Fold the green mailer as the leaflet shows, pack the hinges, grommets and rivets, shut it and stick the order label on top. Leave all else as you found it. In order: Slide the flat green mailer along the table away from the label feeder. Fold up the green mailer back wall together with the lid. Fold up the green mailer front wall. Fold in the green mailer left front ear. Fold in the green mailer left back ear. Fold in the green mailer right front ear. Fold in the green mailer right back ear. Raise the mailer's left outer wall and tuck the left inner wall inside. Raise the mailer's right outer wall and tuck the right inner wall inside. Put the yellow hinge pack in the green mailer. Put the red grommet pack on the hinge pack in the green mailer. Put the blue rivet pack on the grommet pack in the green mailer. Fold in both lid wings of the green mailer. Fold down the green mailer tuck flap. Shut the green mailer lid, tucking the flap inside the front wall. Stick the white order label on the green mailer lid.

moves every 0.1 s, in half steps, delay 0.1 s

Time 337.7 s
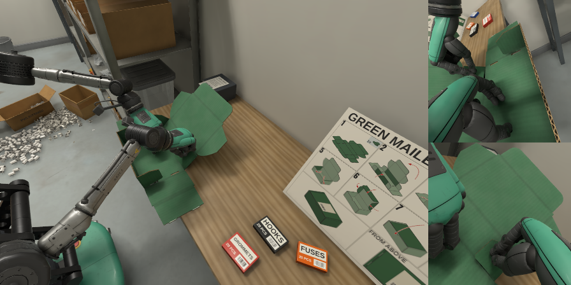C546 R476636373508599510562487577000t514539624i523547625m506549625r490541561l479540555e420602273 L445644385501600499424501565040t515480624i524425626m506425625r490460566l479461560e346585412

hold
R492484498t500503499i501504501m500501500
R480466492t500495500i502510502m500508501r500500502l500499501
R474458488t500486500i503519502m500514501l501499503
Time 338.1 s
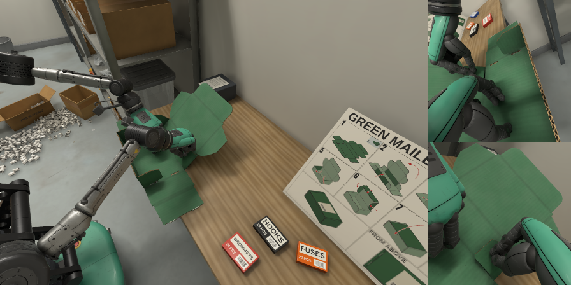C546 R475635372508599510562487577000t514539624i523547625m506549625r490541561l479540555e420602273 L445644385501600499424501565040t515480624i524426626m506425625r490460566l479461560e346585412

R474460488t500481500i502522501m500517500l500499504 Lt500499500
R482464490498490502500i501518499m500516500r500500502
R492472492496480504500t500493500i499511499r500500502
R504482492496472504500r500500502 Lt500500501
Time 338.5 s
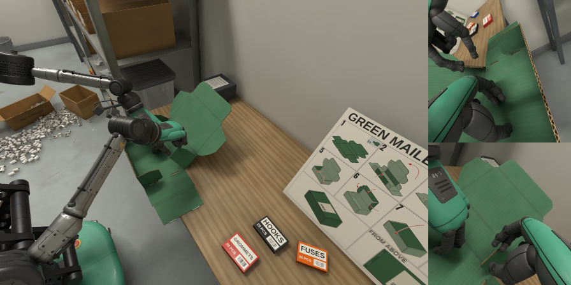C546 R469625369507599510558488580033t514522624i525570626m506569625r490541564l478539559e421601268 L445644385501600499424501565040t515480624i524425626m506425625r490460566l479461560e346585412

R508490492496466506500t501500500i499501499m500502500r500500502
R512492492496462506500l501500500
R512494494496462506500
R514494494496464504500 Li500501500
